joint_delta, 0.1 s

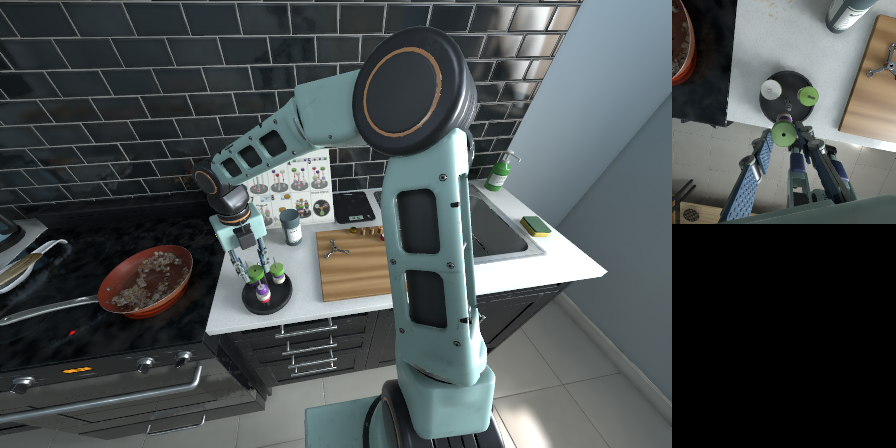R joints 3 29 50 104 -25 59 30, 405 278 173, 0 1 -100, 45 -89 -1, 40. Torso joints 442. Base. Camera 2 123 670, 74 -11 -67, -14 -99 0

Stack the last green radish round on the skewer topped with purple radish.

R499502495517495482506496 B500500500
